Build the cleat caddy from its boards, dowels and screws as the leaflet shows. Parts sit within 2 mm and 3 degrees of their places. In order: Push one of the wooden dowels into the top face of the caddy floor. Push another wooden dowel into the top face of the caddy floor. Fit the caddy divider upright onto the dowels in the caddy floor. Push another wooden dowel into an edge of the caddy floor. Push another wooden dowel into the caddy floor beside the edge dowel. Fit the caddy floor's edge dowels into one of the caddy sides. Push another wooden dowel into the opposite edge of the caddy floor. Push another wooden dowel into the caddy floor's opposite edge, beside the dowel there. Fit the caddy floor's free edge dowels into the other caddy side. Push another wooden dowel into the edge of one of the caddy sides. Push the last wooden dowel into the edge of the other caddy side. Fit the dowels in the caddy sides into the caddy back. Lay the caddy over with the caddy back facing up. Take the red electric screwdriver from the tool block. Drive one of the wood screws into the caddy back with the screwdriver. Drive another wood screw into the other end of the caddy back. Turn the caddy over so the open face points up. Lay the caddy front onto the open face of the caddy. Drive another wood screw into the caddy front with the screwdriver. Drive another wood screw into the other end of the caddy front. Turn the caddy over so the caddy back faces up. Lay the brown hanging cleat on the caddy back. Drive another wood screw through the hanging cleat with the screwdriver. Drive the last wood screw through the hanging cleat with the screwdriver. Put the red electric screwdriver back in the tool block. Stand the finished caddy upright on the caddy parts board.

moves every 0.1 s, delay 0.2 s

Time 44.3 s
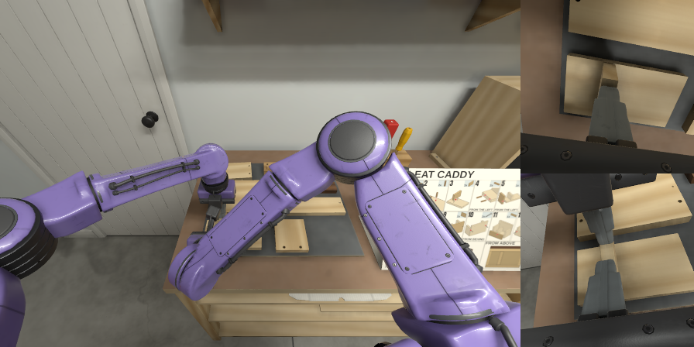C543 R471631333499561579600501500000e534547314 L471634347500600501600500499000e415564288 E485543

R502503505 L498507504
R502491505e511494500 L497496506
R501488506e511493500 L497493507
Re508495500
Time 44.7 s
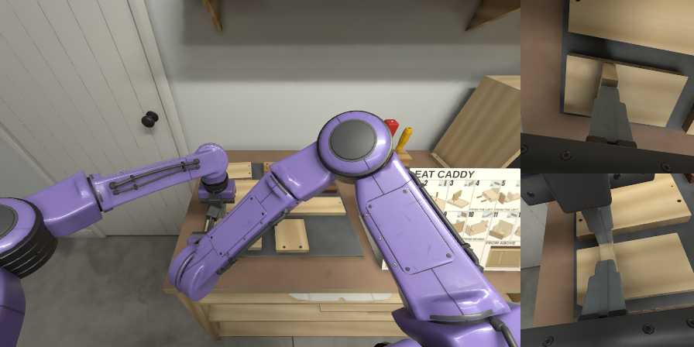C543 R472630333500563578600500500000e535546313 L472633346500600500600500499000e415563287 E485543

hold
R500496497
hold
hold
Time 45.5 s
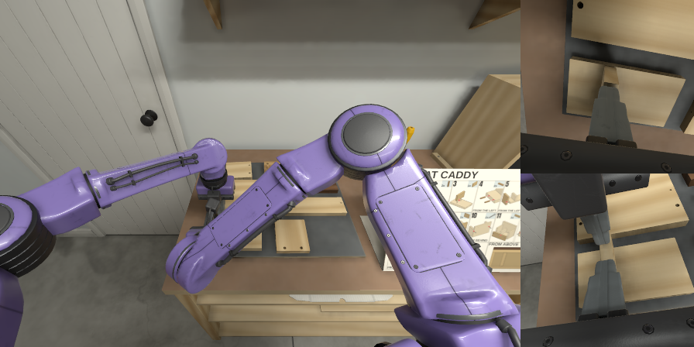C543 R472627332500564576600500500000e538544312 L471631347500600500600500499000e416562285 E485543

hold
hold
hold
hold
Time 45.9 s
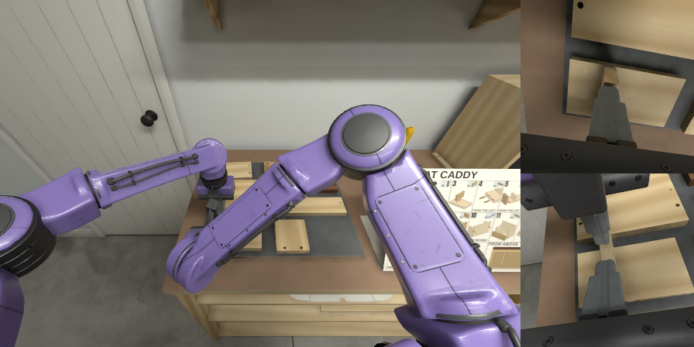C543 R472627333500564576600500500000e538545312 L471631347500600500600500499000e416562285 E485543

R500487500500500500519 L500500500500500500536
R503475501
R518470507e528484499
R536476513e545487503 L500498499
R555487522498500499500e562495507 L500485500
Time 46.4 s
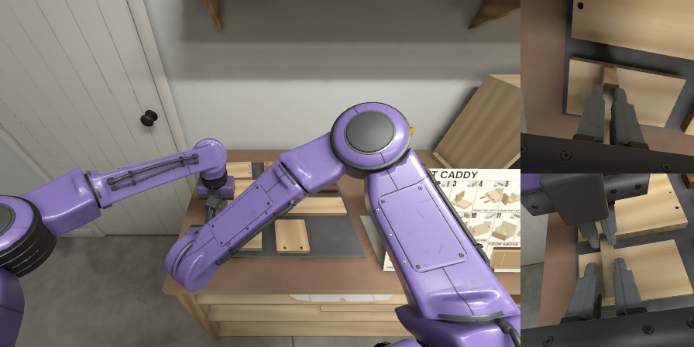C543 R472623333500564576600500500019e541541311 L471631347500600500600500499036e416562286 E485543

R567497528497500498500e574502506 L501472499501499500500
R572503533494501496500e581510504 L504464492507498500500
R573506535491501495500e583516498 L508466483514495501500
R570507540487501493500e580520493 L509476475523493502500e475470478
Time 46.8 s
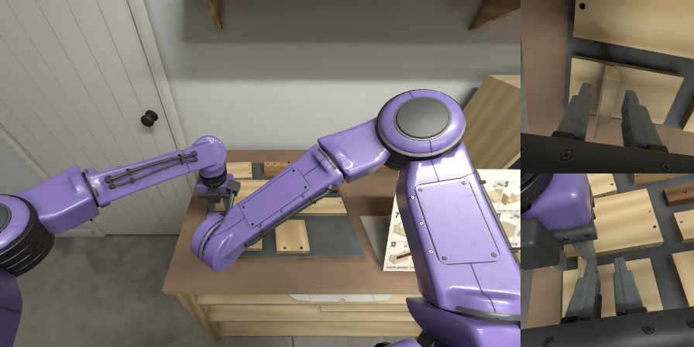C543 R489619339500566575600499500019e563541313 L471627347500600501600500499036e415559284 E485543

R567508544483501492500e572523489 L508487471530491504500e476470476
R561508550480500492500e558524488 L506498470536491505500e482471477
R556509555478500492500e541523491 L505504469539492505500e493471481
R550509561478499494500 L503511468540494506500e504473488
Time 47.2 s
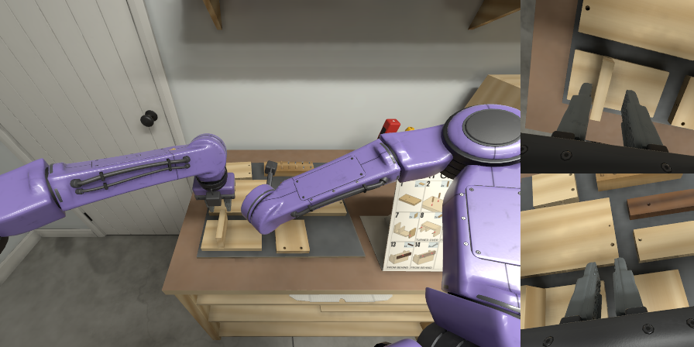C543 R511621353506576565600492500019e587548310 L473619340496597526600502508036e407549278 E485543

R544508565479498496500 L502515467541497506500e516479497
R538507569482497499500 L501520468541501505500e526488507
R533508571486496501500 L500523471541505504500e535501517
R528509574490496503500 L498527478541509502500e537517525
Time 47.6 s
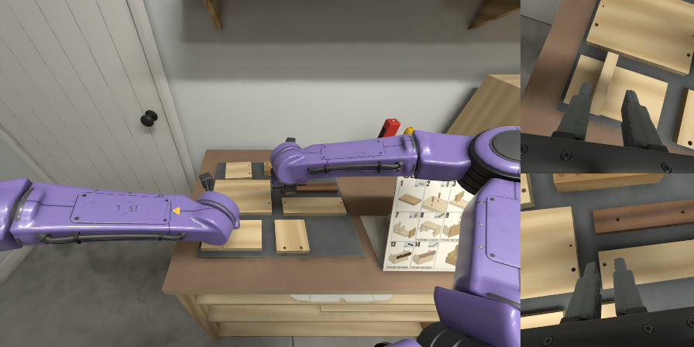C543 R527624372511589545599486504019e593554310 L474623330487576564599504516036e410542275 E485543

R524509577495495505500 L497529485539513501500e536533529
R519510579501495508500 L496530499533513499500
R511511580508494510500 L495528512525512499500
R495512576517493510500 L496522523515508499500
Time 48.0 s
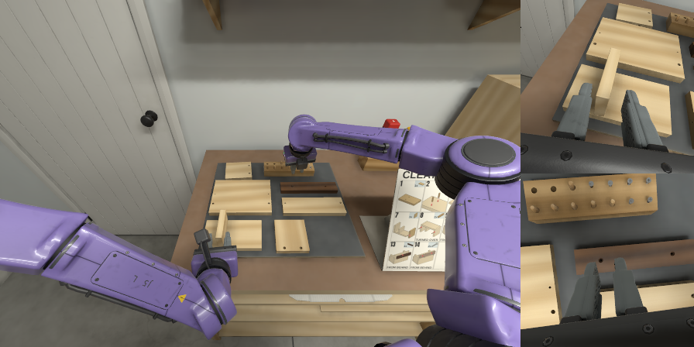C543 R536626395506594534599491509019e587561315 L472631323492540591600502508036e421549283 E485543

R478512567524493510500 L497516527
R461510546522495507500 L499508521
R452507525515497504500e471513509
R460512510
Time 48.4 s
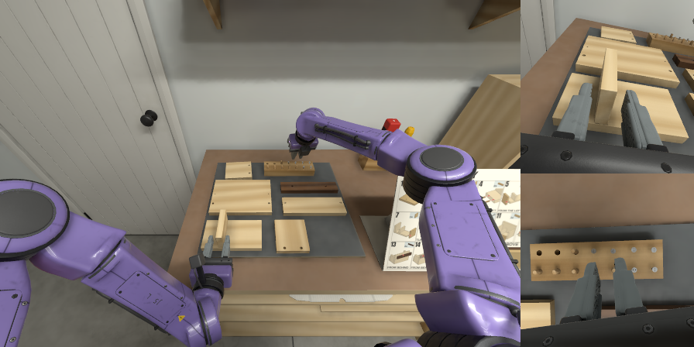C543 R535631418493587548599499515019e578569319 L472638330501524597600500499036e425555286 E485543

R474518502504499501500
R488518500
hold
hold
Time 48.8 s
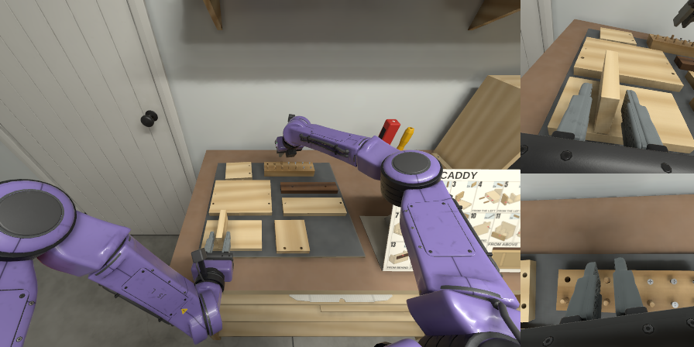C543 R525635423491582556599500517019e572573322 L472639332501524597600500499036e426555286 E485543

hold
hold
hold
R500500500
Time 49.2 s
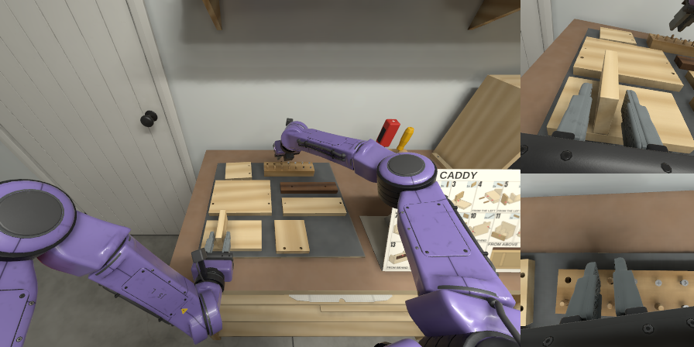C543 R524637423490582556599500517019e572573322 L472639332501524597600500499036e426555286 E485543

hold
R500499499 L500500499
R500499499
hold
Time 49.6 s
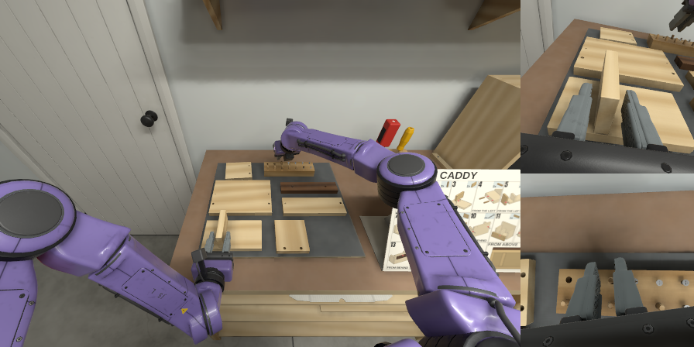C543 R524637422490582556598500517019e572573322 L472639332501524597600500499036e426555286 E485543

hold
hold
L500502509500499499500
L500504516
L501504519
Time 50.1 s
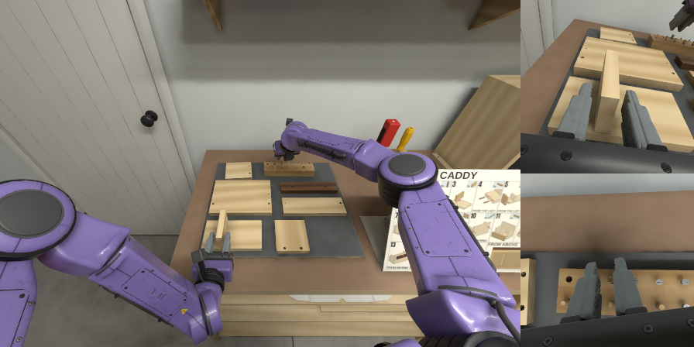C543 R524637422490582556598500517019e572573322 L472639332501524597600500499036e426555286 E485543

L500504516
hold
hold
hold
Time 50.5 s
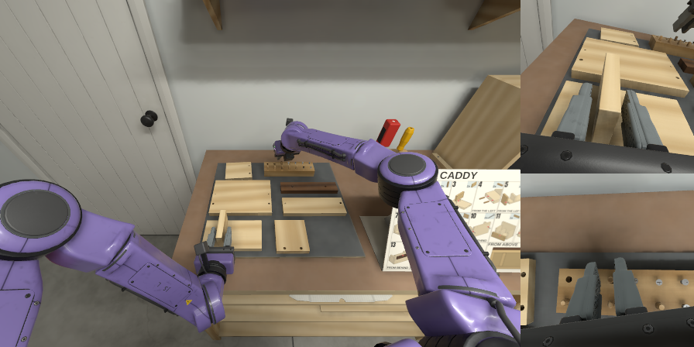C543 R524637422490582556599500517019e572573321 L472640337500524597600500500036e428556287 E485543

hold
L501500500500500500464
hold
hold
hold
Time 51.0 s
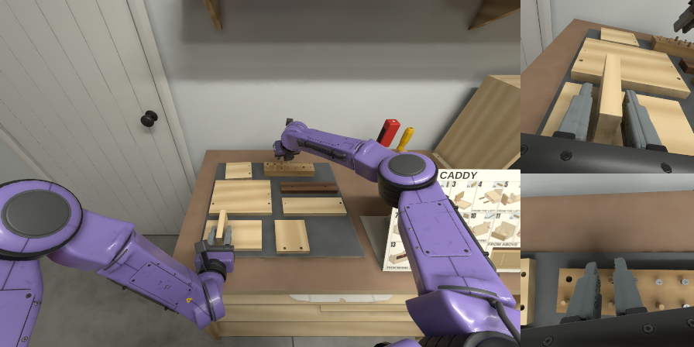C543 R524637422490582556599500517019e572573322 L472640338500524597600500500022e428555287 E485543

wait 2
L500486500499499499500e493488494
L499473500496496497500e489476488
L498468501489488492500e484469484
L497473499481480486500
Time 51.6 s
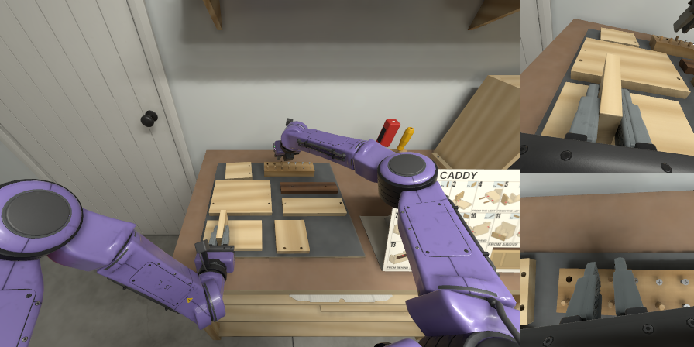C543 R524637422490582556598500517019e572573321 L472639337500525597600499501022e427553285 E485543

L497480497476474481500
L498485496473472479500
L499488496471471478500e484487488
L500490495470470477500e485493491
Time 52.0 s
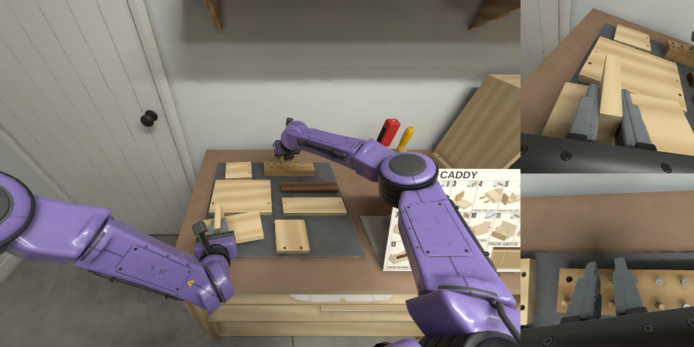C543 R524636422490582556599500517019e572573322 L470630337482549585595486527022e422544280 E485543

L501490494470470477500e486498494
L502491493471469477500e489502497
L503492493471469477500
L504492493470469477500
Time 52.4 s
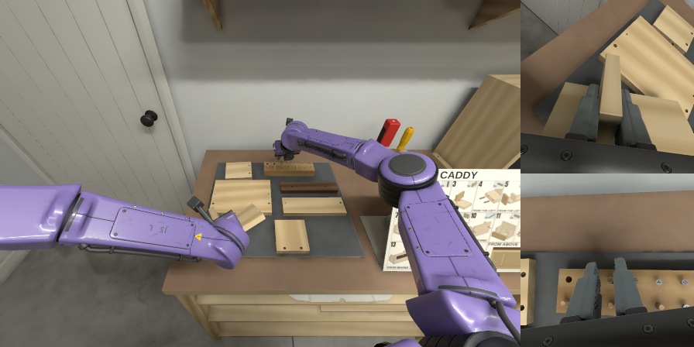C543 R524637422490582556599500517019e572573321 L470628336474575560579481558022e417542278 E485543

L505492493470470477500
L506491493470470478500e495514505
L506491493470469478500
L506491494470469478500
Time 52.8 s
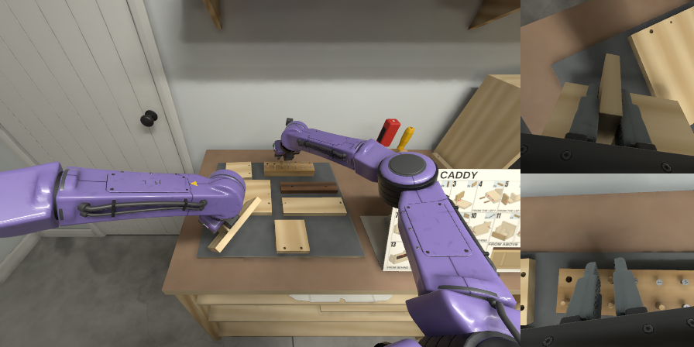C543 R524637422490582556598500517019e572573321 L471625333481595524551489586022e415545278 E485543

L506492495470469478500
L507491496470469478500
L507491496470469478500
L508491497470469478500e491527507
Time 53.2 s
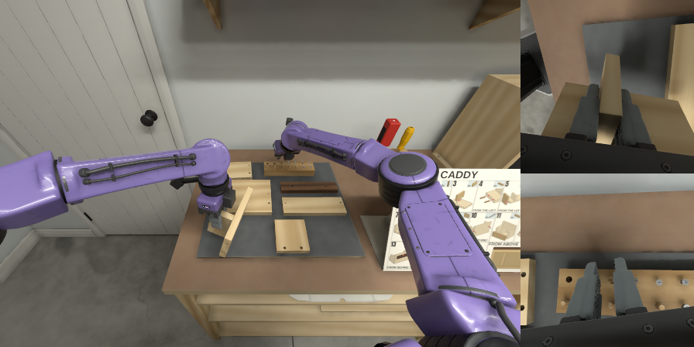C543 R524636422490582556598500517019e572572321 L473622331502599487519512597022e414550281 E485543

L508492497469470478500
L508492498469470478500
L508492499469470478500
L508492500470470478500
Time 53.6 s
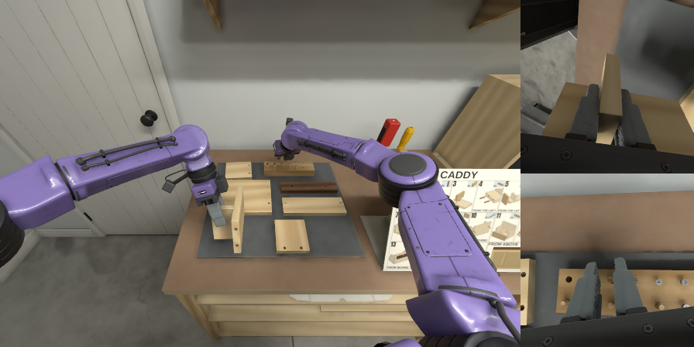C543 R524637422490582556599500517019e572573321 L477620330538583459491547588022e411559283 E485543

L507492501470470478500
L507492502470470478500
L506493504470469478500
L506494505470469478500
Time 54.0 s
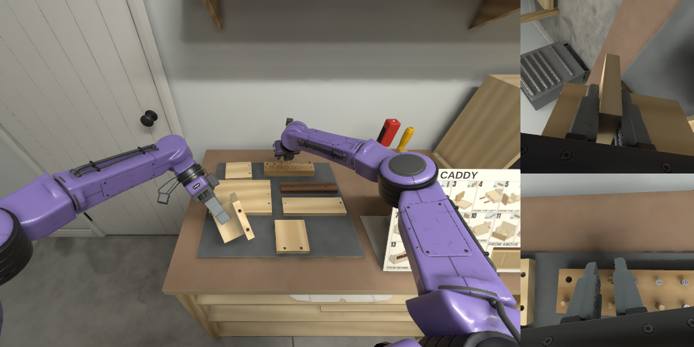C543 R524637422490582556598500517019e572573321 L479618330566559453481573566022e406568282 E485543

L505496505470470478500e470532483
L504498506470471479500e472533481
L503500506472473480500
L502504506475475482500
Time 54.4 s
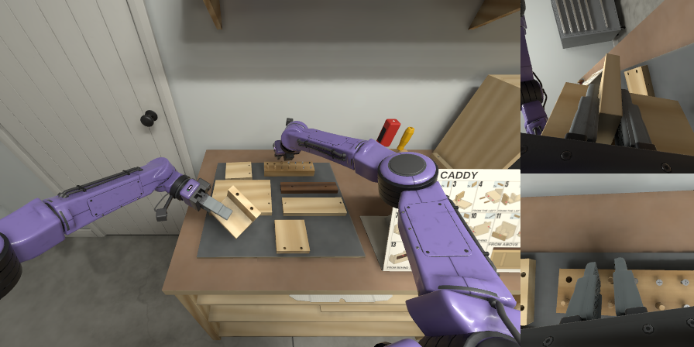C543 R524637422490582556598500517019e572573321 L481616332592523468486595527022e397577277 E485543

L501512505482482487500
L501520503489489492500
L501518501495495496500
hold
